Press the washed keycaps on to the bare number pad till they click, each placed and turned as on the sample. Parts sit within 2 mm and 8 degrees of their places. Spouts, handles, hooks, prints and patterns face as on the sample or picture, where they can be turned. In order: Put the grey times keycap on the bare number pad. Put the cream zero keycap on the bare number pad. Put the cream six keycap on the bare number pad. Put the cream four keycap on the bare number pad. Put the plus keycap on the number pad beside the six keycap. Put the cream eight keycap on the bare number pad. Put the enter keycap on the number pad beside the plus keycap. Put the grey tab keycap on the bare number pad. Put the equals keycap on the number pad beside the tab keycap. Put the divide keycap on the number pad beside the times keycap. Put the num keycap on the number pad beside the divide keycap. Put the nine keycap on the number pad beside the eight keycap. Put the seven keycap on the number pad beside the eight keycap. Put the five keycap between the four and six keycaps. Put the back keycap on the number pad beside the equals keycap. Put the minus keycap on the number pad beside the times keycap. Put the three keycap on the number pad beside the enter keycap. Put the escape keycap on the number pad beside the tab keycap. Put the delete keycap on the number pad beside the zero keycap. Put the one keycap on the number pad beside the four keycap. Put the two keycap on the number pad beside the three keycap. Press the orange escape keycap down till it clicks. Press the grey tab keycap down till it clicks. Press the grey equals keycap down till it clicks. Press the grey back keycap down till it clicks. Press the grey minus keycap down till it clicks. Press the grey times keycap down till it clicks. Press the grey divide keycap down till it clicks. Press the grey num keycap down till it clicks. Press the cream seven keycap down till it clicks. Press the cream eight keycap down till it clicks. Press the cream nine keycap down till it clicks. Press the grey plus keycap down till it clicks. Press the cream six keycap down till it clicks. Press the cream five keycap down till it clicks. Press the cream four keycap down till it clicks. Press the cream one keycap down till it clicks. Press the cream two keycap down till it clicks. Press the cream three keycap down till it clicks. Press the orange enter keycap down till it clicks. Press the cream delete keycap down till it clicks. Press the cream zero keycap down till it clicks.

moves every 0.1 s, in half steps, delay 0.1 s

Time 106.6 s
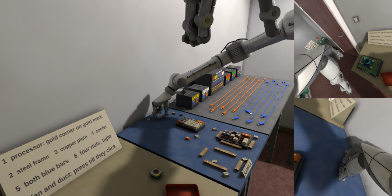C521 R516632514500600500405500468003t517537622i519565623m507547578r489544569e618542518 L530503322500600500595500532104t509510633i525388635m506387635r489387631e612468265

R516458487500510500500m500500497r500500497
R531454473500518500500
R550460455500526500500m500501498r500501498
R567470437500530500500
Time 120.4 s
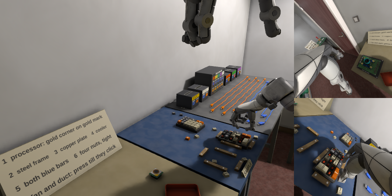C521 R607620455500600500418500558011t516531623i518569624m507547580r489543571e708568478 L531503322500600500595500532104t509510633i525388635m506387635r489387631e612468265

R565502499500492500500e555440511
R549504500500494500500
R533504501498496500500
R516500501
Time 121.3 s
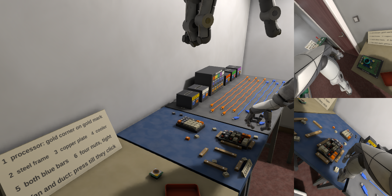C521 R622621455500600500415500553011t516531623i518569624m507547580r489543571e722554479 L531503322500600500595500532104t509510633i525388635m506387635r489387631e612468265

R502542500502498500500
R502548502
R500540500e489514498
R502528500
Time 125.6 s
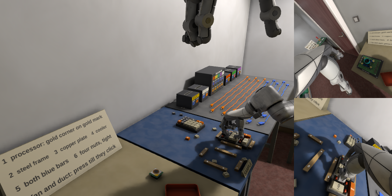C521 R590624448500600500426499567011t517532623i518570624m507548573r489544565e691584465 L531503322500600500595500532104t509510633i525388635m506387635r489387631e612468265

hold
hold
R502488500
R504478497t500498500i500501500m500500501r500500501
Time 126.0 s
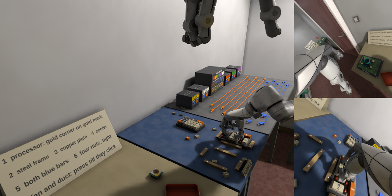C521 R590624448500600500426499567011t517532623i518570624m507548573r489544565e691584465 L531503322500600500595500532104t509510633i525388635m506387635r489387631e612468265

R502478489500494498500m500499504r500499504
R503486477500486498500m500499505r500499505
R503490456500476500500m500500505r500499504
R505492436500472500500i499500500r500500503e487504507
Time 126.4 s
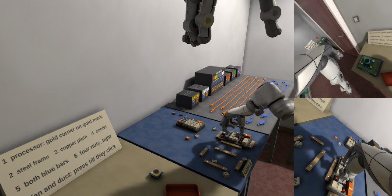C521 R591621446500600500423500564013t516530623i518571624m507547576r490543568e690584465 L531503322500600500595500532104t509510633i525388635m506387635r489387631e612468265

R505496415500470500500m500500502e481510498
R505500405498468500500e479514486
R506500409498468500500e479512486
R506500421498470500500e478510492
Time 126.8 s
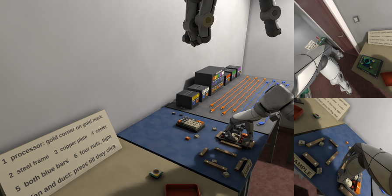C521 R591620430500600501411500546013t516530623i518571624m507547579r490543571e687586465 L531503322500600500595500532104t509510633i525388635m506387635r489387631e612468265

R505502444498474500500
R505502464498480500500
R503500483498488498500
R503500493
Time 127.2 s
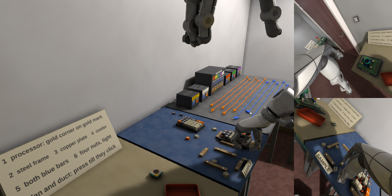C521 R592621417500600501404499529013t516530623i518571624m507547580r489543571e684587464 L531503321500600500595500532104t509510633i525388635m506387635r489387631e612468265

R502500500500500500500
hold
hold
R500520502498502500500
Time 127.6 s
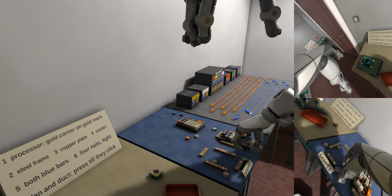C521 R592621416500600500404500527013t516530623i518571624m507547580r489543571e683587464 L531503322500600500595500532104t509510633i525388635m506387635r489387631e612468265

R500540502498504500500
R500546500
R502538500
R502528500
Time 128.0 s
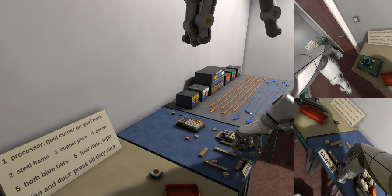C521 R592627416500600500404500529013t516530623i518571624m507547580r489543571e685587464 L531503322500600500595500532104t509510633i525388635m506387635r489387631e612468265

R502516502e495500505
R500506502
hold
hold
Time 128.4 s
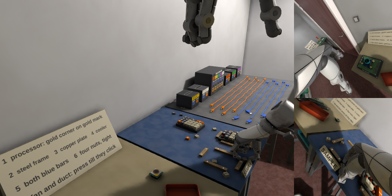C521 R592632416500600500404500529013t516530623i518571624m507547580r489543571e685587465 L531503321500600500595500532104t509510633i525388635m506387635r489387631e612468265

Rt500503499i500498500
Rt501506499i501495500
Rt501506500
Rt501505500i501495500
Rt500504500i500495500
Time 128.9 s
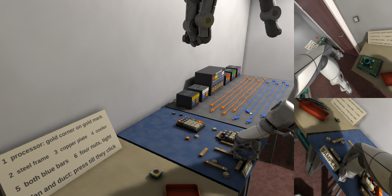C521 R592632416500600500404500529006t517535622i518567624m507547580r489543571e684587465 L531503322500600500595500532104t509510633i525388635m506387635r489387631e612468265

R502500500t500501500i500499500
Rt500503499i500497498m500500499r500500498
Rm500500497r500500497
R502498500t500504499i500496499m500500496r500500497
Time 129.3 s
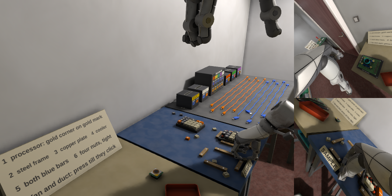C521 R592632416500600500404500529004t517536622i518566624m507547579r489543571e685587465 L531503322500600500595500532104t509510633i525388635m506387635r489387631e612468265

R502490502t500504499r500500497
R503478504t500504499m500500497r500500497
R504464511500506500500t500504499i501496498m500500497r500501498
R505456523500514500500
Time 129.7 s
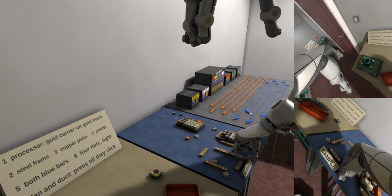C521 R592630417500600500404500529003t517537622i518565624m507547575r490544566e685587465 L531503322500600500595500532104t509510633i525388635m506387635r489387631e612468265

R507458545500522500500
R511468565500526500500e519492504
R516482585502528500500e526484519
R518492596502530500500t500503499m500501500r500500499e531478522
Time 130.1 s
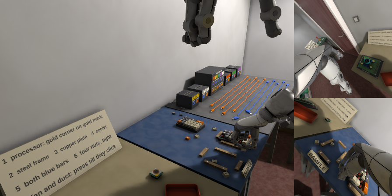C521 R593622425500600499409500542002t518538622i519564623m507547573r490544566e688585464 L531503321500600500595500532104t509510633i525388635m506387635r489387631e612468265

R517500592500530500500e532478516
R515506581500528500500e526484509
R510508559502524500500e516492499
R508506539502518500500e507498494
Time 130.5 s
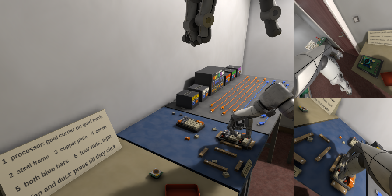C521 R596621444500600499420501559002t518538622i519564623m507548573r490544565e695581468 L531503322500600500595500532104t509510633i525388635m506387635r489387631e612468265

R504504520502510502500
R503502505502504502500
R502500500
hold
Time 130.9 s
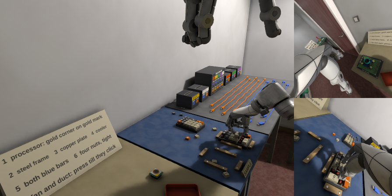C521 R597623449500600500425500566002t518538622i519564623m507548573r490544565e697580467 L530503322500600500595500532104t509510633i525388635m506387635r489387631e612468265

hold
R502502500500504500500e490504502
R504506499500508500500t500503499i500498499e486506503
R504508499t500501500i500499500e490504502
R502508500t500499500i500501500e494502499
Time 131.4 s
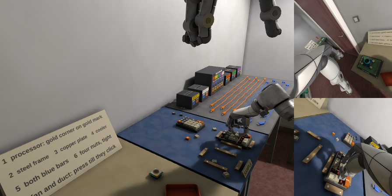C521 R597623449500600500427500568002t518538622i519565623m507548573r490544565e696581468 L531503322500600500595500532104t509510633i525388635m506387635r489387631e612468265

Re496502499
Rt500498500i500502500
Rt499496500i499504500m500500502r500500502
Rt499495500m500499505r500499504
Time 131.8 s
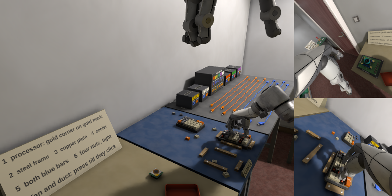C521 R597624449500600500428500569004t517537622i519566623m507548573r490544565e696581468 L531503322500600500595500532104t509510633i525388635m506387635r489387631e612468265

Rm500499505r500499505
Ri500501500m499500504r500499504
R502496502
R502488502
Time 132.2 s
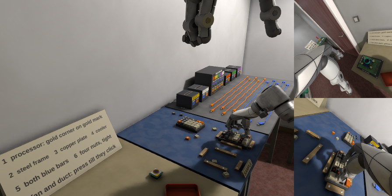C521 R597624449500600500428500569010t517532622i518569624m507547578r490543570e696581468 L531503322500600500595500532104t509510633i525388635m506387635r489387631e612468265

R502478502m500500501
R495478507500496500500r500500501
R486486519500490500500m500500501
R471492539500484500500e472490553
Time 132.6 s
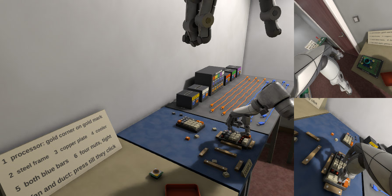C521 R597621449500600500427500568011t517532622i518570624m507547579r490543571e695581468 L531503322500600500595500532104t509510633i525388635m506387635r489387631e612468265

R458492556500480500500e464482573
R448494572500478500500e458476582
R441496580500478500500e456470585
R438496584500478500500e454464585
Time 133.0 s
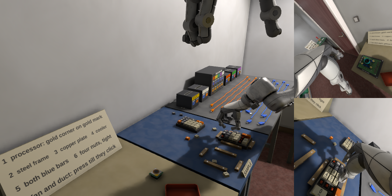C521 R588620460501600500418501558011t517532622i518570624m507547580r490543571e689577482 L531503322500600500595500532104t509510633i525388635m506387635r489387631e612468265

R438496584500478502500e454458583
R438498584500478502500e455454579
R438498584500478502500e454452573
R438496584500478502500e453450567
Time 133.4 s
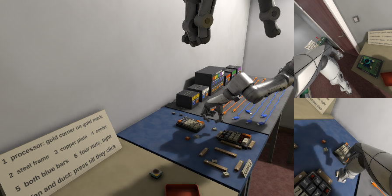C521 R575620477501600500410501544011t517532622i518570624m507547580r490543571e680569499 L530503322500600500595500532104t509510633i525388635m506387635r489387631e612468265

R438498584500478502500e452448563
R438498584500478502500e449446558
R440496584500478502500e446444554
R440498584500478502500e441442549
